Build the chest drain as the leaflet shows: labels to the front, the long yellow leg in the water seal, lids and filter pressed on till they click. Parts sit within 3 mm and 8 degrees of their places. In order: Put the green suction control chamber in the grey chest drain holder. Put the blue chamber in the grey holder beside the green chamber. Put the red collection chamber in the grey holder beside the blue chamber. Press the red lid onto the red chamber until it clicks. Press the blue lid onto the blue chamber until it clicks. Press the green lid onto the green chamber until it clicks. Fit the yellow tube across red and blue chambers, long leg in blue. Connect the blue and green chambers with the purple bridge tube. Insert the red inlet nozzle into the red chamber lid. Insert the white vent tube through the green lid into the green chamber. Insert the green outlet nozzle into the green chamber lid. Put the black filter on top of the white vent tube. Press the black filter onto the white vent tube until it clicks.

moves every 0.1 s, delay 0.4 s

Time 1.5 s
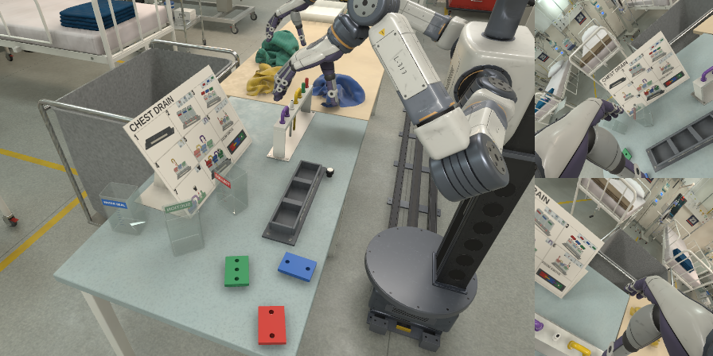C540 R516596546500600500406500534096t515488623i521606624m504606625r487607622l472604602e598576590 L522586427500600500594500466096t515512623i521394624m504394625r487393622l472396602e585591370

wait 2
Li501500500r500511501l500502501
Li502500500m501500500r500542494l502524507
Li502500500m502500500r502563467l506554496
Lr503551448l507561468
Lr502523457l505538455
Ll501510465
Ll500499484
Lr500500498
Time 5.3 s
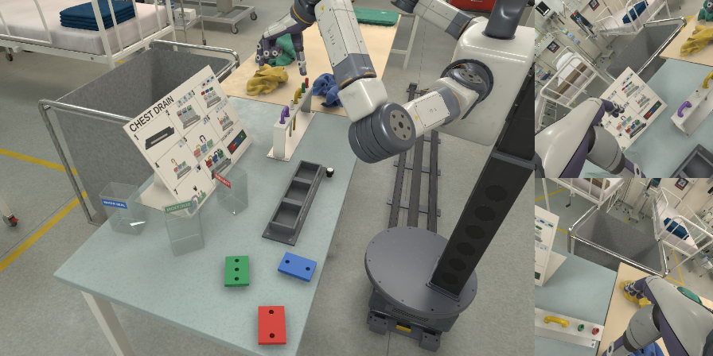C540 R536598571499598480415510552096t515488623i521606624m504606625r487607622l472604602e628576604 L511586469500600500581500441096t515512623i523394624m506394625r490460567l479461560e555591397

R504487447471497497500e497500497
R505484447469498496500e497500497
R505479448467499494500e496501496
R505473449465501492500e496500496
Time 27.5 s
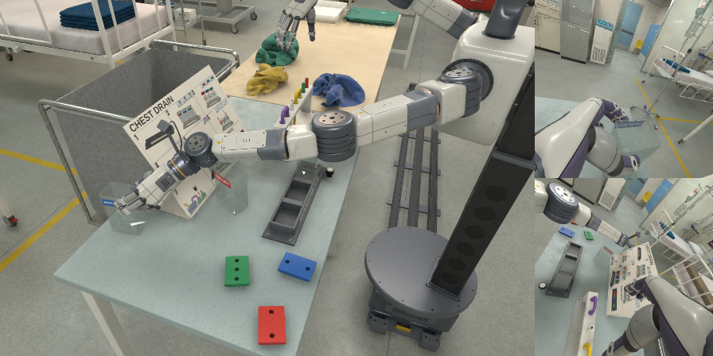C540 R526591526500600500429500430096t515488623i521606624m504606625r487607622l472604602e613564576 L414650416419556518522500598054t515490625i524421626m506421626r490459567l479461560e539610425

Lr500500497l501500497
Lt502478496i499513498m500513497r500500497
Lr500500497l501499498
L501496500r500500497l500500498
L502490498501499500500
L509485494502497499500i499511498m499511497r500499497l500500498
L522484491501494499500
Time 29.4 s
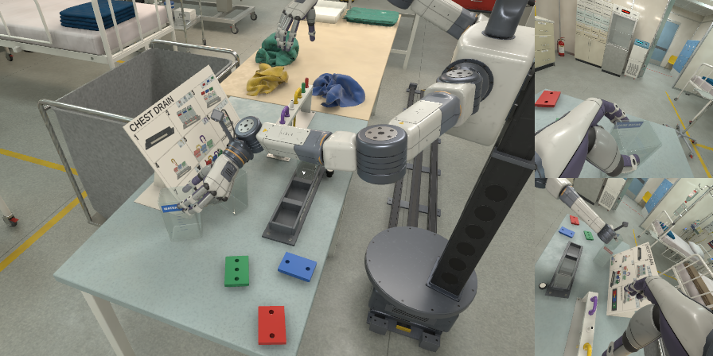C540 R526591526500600500429500430096t515488623i521606624m504606625r487607622l472604602e613564576 L455642407420559488489504599051t515488624i523422626m506422625r490458556l478458551e557601394

L508501501501497501500
L508501501502497500500
L508501500502496500500
Re500500500 L508501500502496501500e502505499
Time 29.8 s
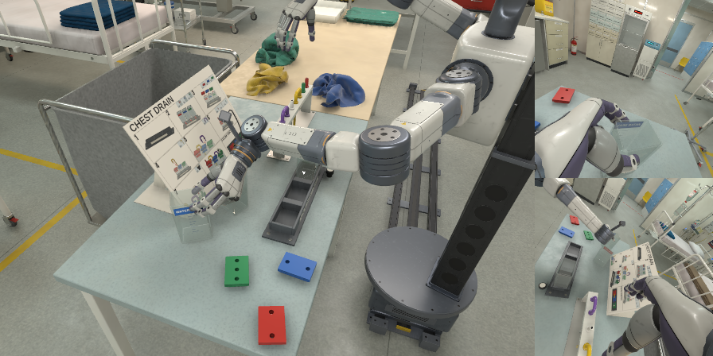C540 R526591526500600500429500430096t515488623i521606624m504606625r487607622l472604602e613564576 L460643407421559484482502598051t515488624i523422626m506422625r490457556l478458551e558601393

L508501501501497501500e502507499
Re500501500 L508501502501497501500e502511499
L507500503502497501500e503513500
L509502500502496500500e505515498
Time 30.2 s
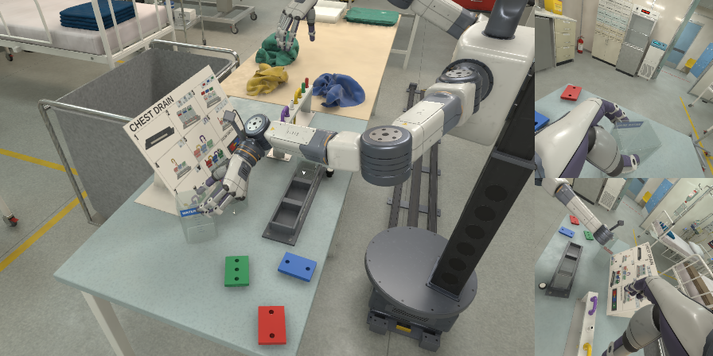C540 R526591526500600500429500430096t515488623i521606624m504606625r487607622l472604602e613564576 L463644407421558482477499597051t515488624i523422626m506422625r490457556l478458551e559601393

L512502498501496501500e506516497
L515503497500495501500e507516496
L517503499500496501500e508518496
L518503499500496501500e508516496
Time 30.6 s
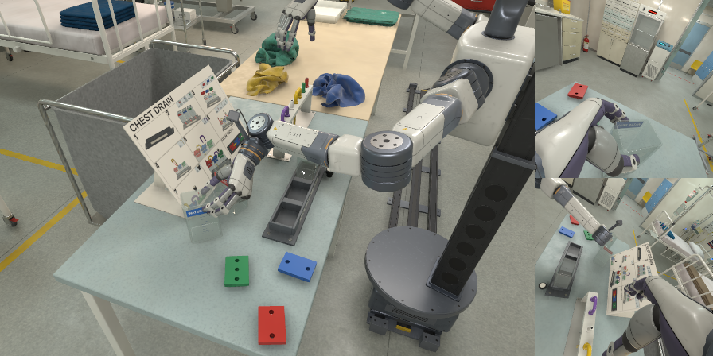C540 R526591526500600500429500430096t515488623i521606624m504606625r487607622l472604602e613565576 L466644407421558479473497596051t515488624i523422626m506422625r490457556l478458551e559605392

L518503499499497501500e509515496
L518504499497499500500e508507495
L515504498496501500500e508502494
L509502499497501500500
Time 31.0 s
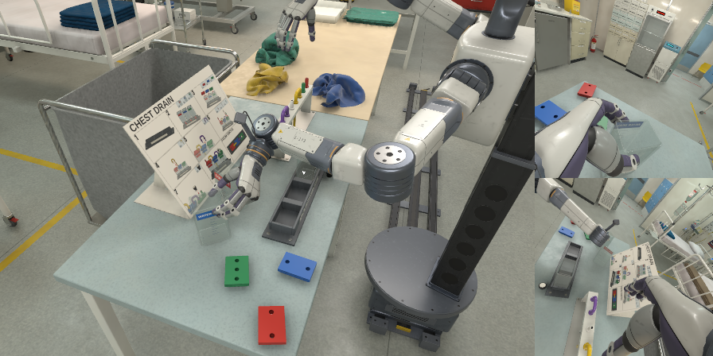C540 R526591526500600500429500430096t515488623i521606624m504606625r487607622l472604602e613565576 L471646407422558475467496594051t515488624i523422626m506422625r490457556l478458551e562611391

hold
hold
L500500500t501477496m500511498
hold
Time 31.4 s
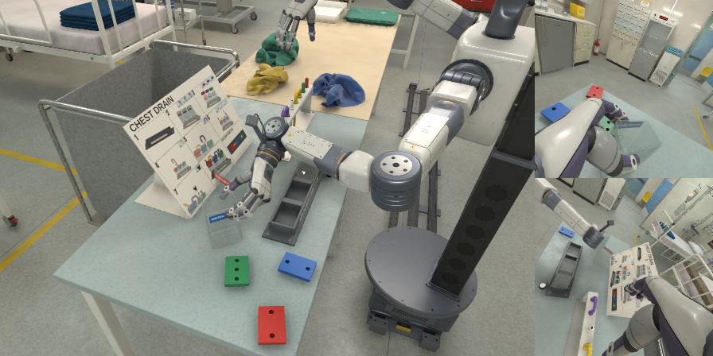C540 R526591526500600500429500430096t515488623i521606624m504606625r487607622l472604602e613565576 L478647406422556472466499594051t515488624i523422626m506422625r490457556l478458551e566614389

hold
L500501500
L501503500499501501500e502505500
L501504500e503506499
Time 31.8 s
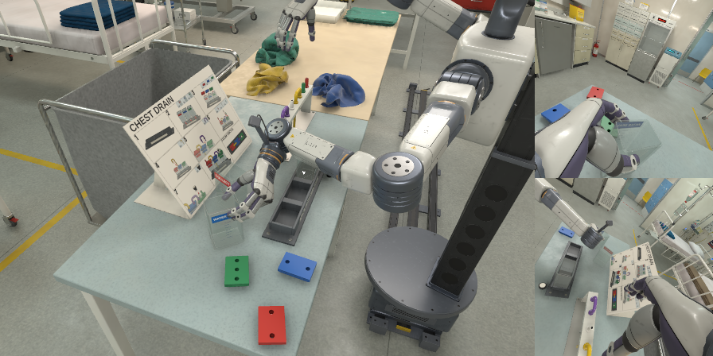C540 R526591526500600500429500430096t515488623i521606624m504606625r487607622l472604602e613565576 L479647406422556472466500594051t515488624i523422626m506422625r490457556l478458551e566614388

L501504500499501501500e503506499
L501502500499501502500e503505499
L501503500499501502500e503504499
L501504500500501502500e503504499
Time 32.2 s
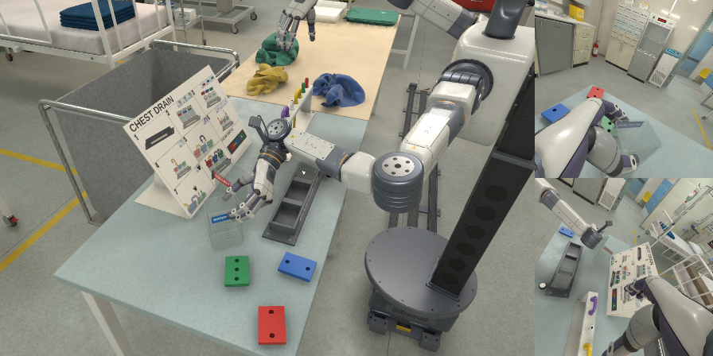C540 R526591526500600500429500430096t515488623i521606624m504606625r487607622l472604602e613564576 L479648406422556472466500594051t514488624i523422626m506422625r490457556l478458551e566615388

L501503500500502502500e504506499
hold
L501502500
hold
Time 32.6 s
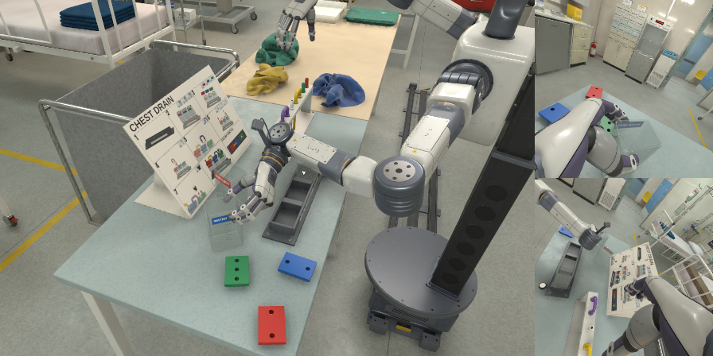C540 R526591526500600500429500430096t515488623i521606624m504606625r487607622l472604602e613564576 L480649406420554472468501595051t514488624i523422626m506422626r490457556l478458551e568617388

hold
Lt501485499i499508499m500507499
Lt500496500i500502500m500502500
Lt500502500i500498500m500499500
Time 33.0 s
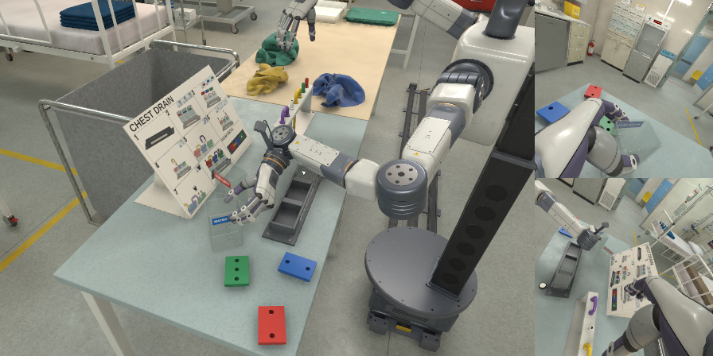C540 R526591526500600500429500430096t515488623i521606624m504606625r487607622l472604602e613564576 L480650406419552474469500595051t515488624i524422626m506422625r490457556l478458551e569618388

Lt500503500i500496500m500496500
Lt500506500i500493500m500492500r500500501l500500501
Lt500516499i500483499m500482499r500500503l501502503
Lt500512500i500486500m500485500r500501503l500501503
Lt500507500m500491500r500502507l501502505
Li500498500l500501503
Lr500500504
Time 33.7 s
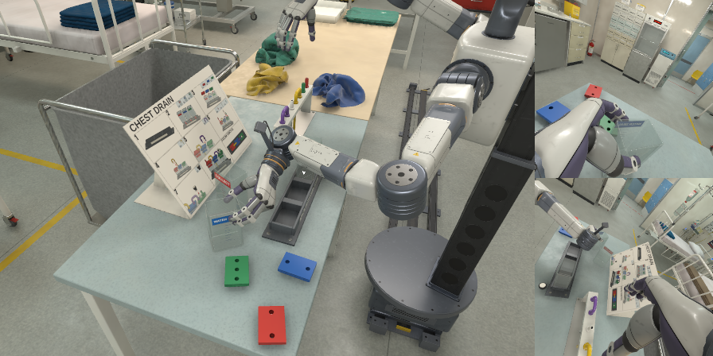C540 R526591526500600500429500430096t515488623i521606624m504606625r487607622l472604602e613565576 L480650406419553474469500595059t515492625i524418626m506418626r490458556l478458551e569619388

L500498500r500500502l500500502
L500492501r500500502e501506501
L500483501e502511502
L499474500499500499500l501500501e503514503
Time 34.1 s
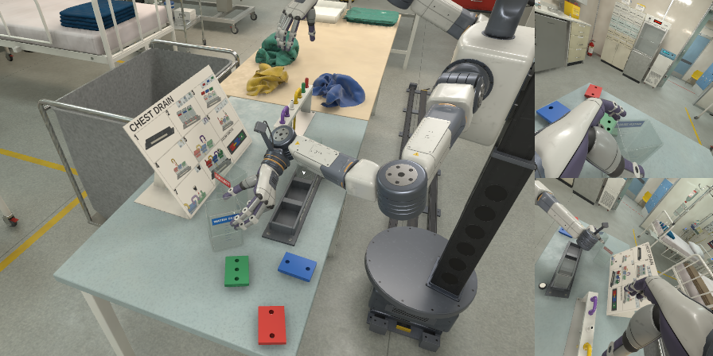C540 R526591526500600500429500430096t515488623i521606624m504606625r487607622l472604602e613565576 L480650406419553474469500595085t515503624i524404626m506403626r490460563l478461556e569619388

L499468500496503497500l501500501e503511502
L499469499488510490500e503497497
L498473499479517483500
L497480499474523479500
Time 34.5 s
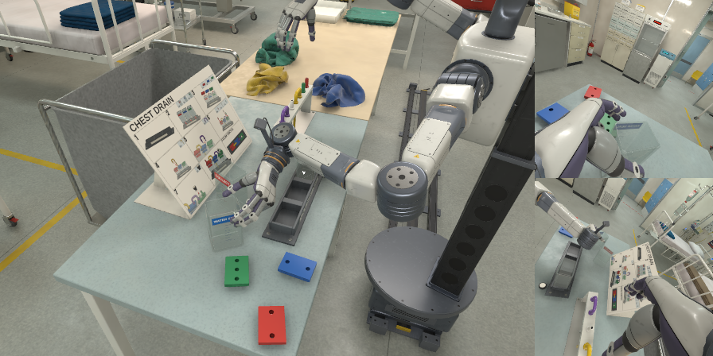C540 R526591526500600500429500430096t515488623i521606624m504606625r487607622l472604602e613565576 L480647406419553474469500595085t515503625i524404626m506403626r490460566l478461558e569621388

L497488500474526478500
L497493499475528478500
L496495499475529478500
L497496499477531479500e526508489
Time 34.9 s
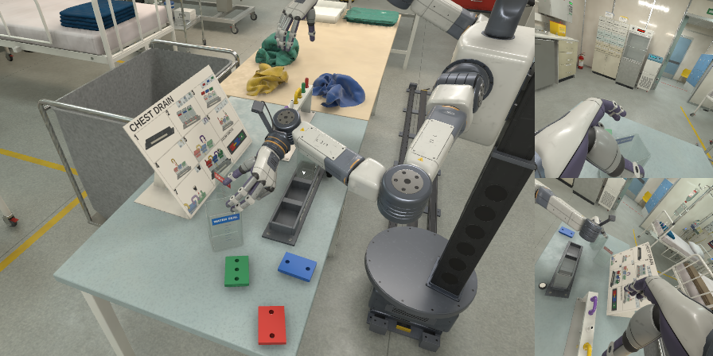C540 R526591526500600500429500430096t515488623i521606624m504606625r487607622l472604602e613565576 L479635406423559475482518597085t515503625i524404625m506403626r490460566l479461559e571620387

L497497499478532479500
L497498499480533480500
L496500499481535480500
L496501499483536480500
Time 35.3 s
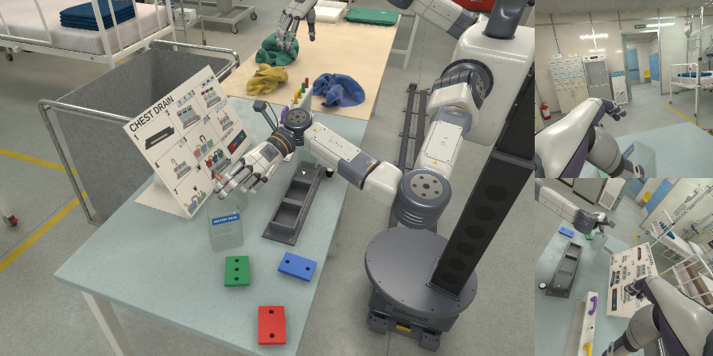C540 R526591526500600500429500430096t515488623i521606624m504606625r487607622l472604602e613565576 L478632406435573479528549583085t515503625i524404625m506403626r490460566l479461559e579621382

L497501499485537481500e509498496
L497501499487538481500
L496502498488538482500
L495502499490539483500e487486501
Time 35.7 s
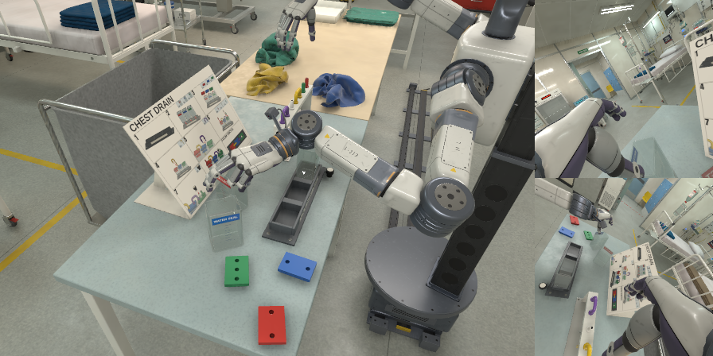C540 R526591526500600500429500430096t515488623i521606624m504606625r487607622l472604602e613565576 L478632406449584483573553544085t515503625i524404625m506403626r490460566l479461559e588623378

L496502500492540484500e479489506
L496503500494540484500
L496504500495541485500
L497505500497541485500
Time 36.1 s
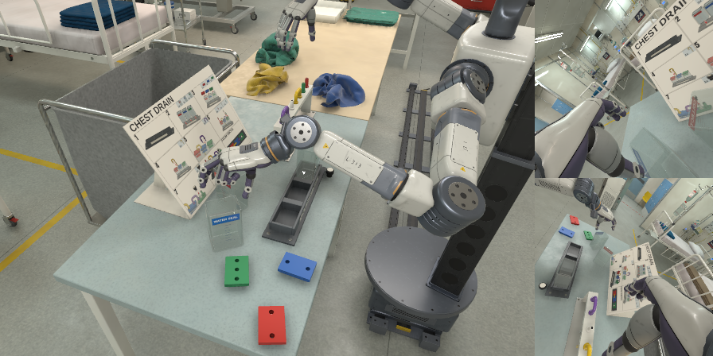C540 R526591526500600500429500430096t515488623i521606624m504606625r487607622l472604602e613565576 L477633405466593488594534491085t515503625i524404625m506403626r490460566l479461559e589619377

L497505500499540486500
L497506500500536488500
L497507499501530491500
L498508499502521494500
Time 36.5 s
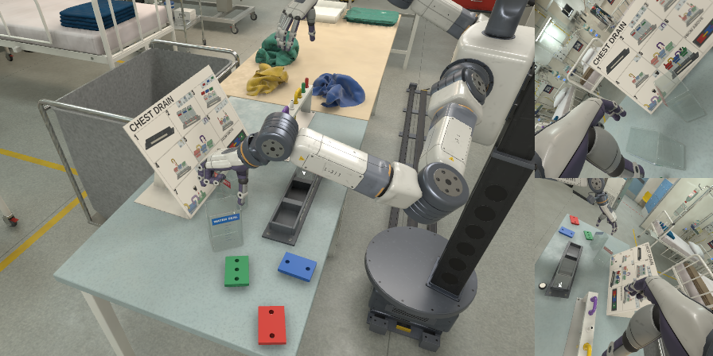C540 R526591526500600501429500430096t515488623i521606624m504606625r487607622l472604602e613564576 L476634405482598494580510440085t515503625i524404625m506403626r490460566l479461559e579612380

L499507499502513496500
L499505499501506498500
hold
hold
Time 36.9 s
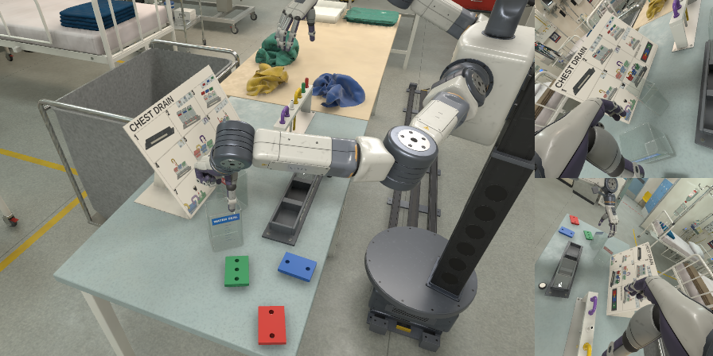C540 R526591526500600501429500430096t515488623i521606624m504606625r487607622l472604602e613564576 L475637405497600498542500409085t515503625i524404625m506403626r490460566l479461559e563596389

hold
L500504500t500496500i500505500m500504500
L500509500
L500514500t500496500i500504500m500504500
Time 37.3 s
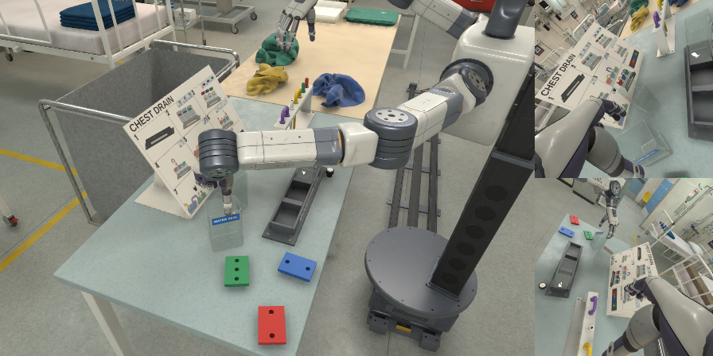C540 R526591526500600501429500430096t515488623i521606624m504606625r487607622l472604602e613564576 L475639405501600500531500405085t515503625i524404625m506403626r490460566l479461559e558592394

L500515500t500496500i500505500m500504500
L500515500500500501500t500496500m500505500
L500515500t500496500i500505500
L500514500t500496500i500505500m500505500
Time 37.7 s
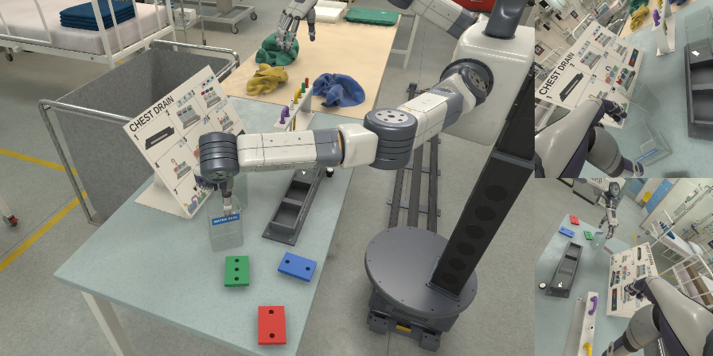C540 R526591526500600500429500430096t515488623i521606624m504606625r487607622l472604602e613564576 L475641405501600500531500405077t515500625i524408625m506407626r490460566l479461559e558592394

L500512500t500496500i500505500m500505500
L500507500t500496500i500505500m500505500
Lt500496500i500505500m500505500
Lt500496500i500505500m500505500
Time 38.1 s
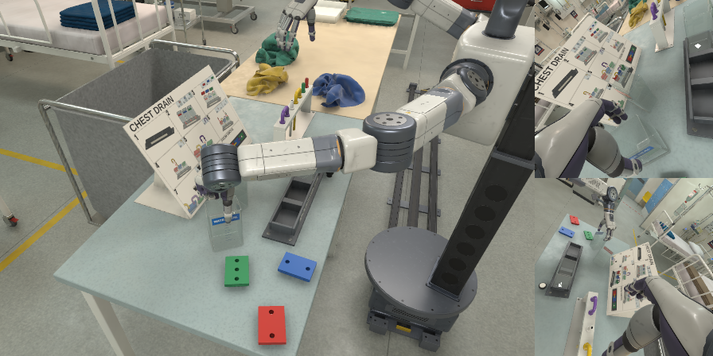C540 R526591526500600500429500430096t515488623i521606624m504606625r487607622l472604602e613564576 L475647405500600500531500405068t515495625i524414625m506412626r490460566l479461559e558593394

Lt500496500i500505500m500506500
Lt500496500i500501500m500506500
Lt500501500m500502500
Lt500492500i500504500m500503499r500500499
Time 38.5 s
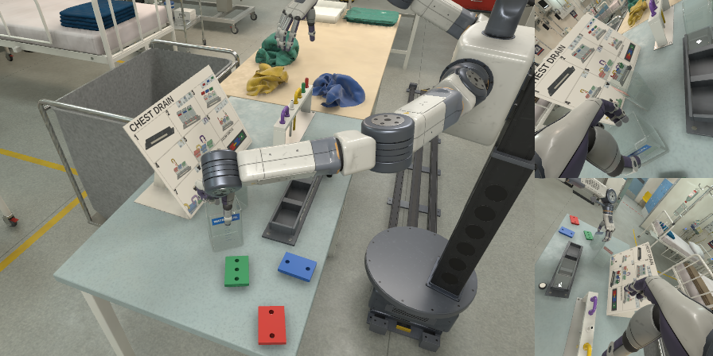C540 R526591526500600500429500430096t515488623i521606624m504606625r487607622l472604602e613564576 L475649405500600500531500405057t515491625i524420626m506418626r490460566l479461559e558594394

Lt501483498i499508499m500507498r500500497l500500498
Lt501476496i499511498m500510497
Lr500500497l501500497
Lt501477496i499513498m499512497r500500497
L500496500l501499498
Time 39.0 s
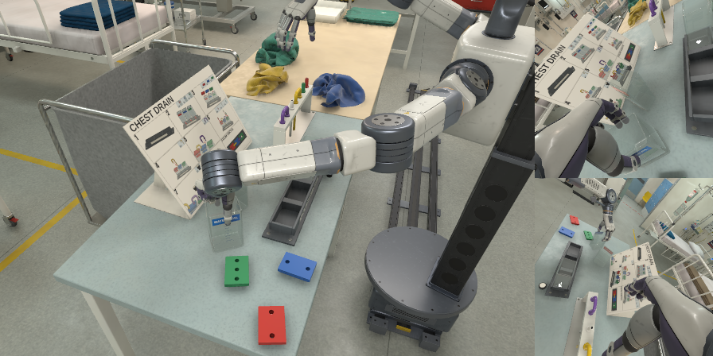C540 R526591526500600500429500430096t515488623i521606624m504606625r487607622l472604602e613564576 L475649405500600500531500405053t515489625i524422626m506422626r490460566l479461559e558594394

L500490500r500500497l500500498
L503483503500499500500
L508477507500497500500m500512497r500499497l500500498
L516475514500492500500
L525477521500487500500
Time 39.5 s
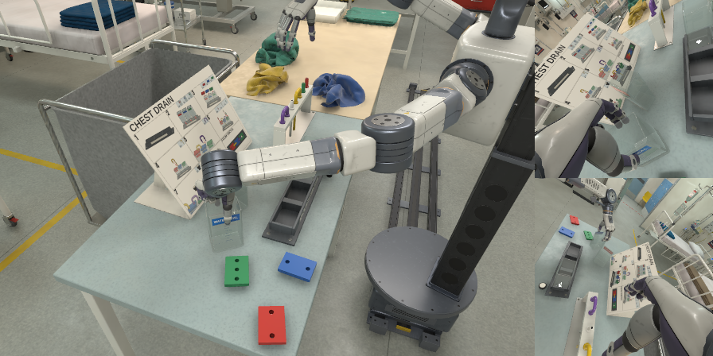C540 R526591526500600500429500430096t515488623i521606624m504606625r487607622l472604602e613564576 L475649405500600500531500405051t515488624i524422625m506422626r490460561l479460555e558594394

L532481527500483500500r500499498l500499498
L536485531500480500500
L539489534500478500500
L540493535500478500500r500499499l500499499
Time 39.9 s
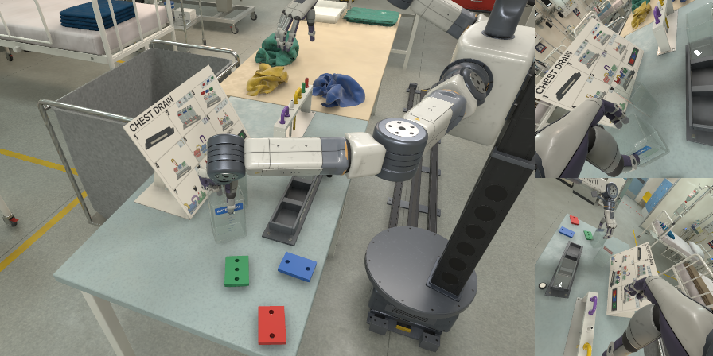C540 R526591526500600500429500430096t515488623i521606624m504606625r487607622l472604602e613564576 L478641408500600500535500406051t515488624i524423625m506422625r490459558l479460553e563597389

L541495536501478500500
L541497535501478500500
L541498535501478499500
L540500535500479499500
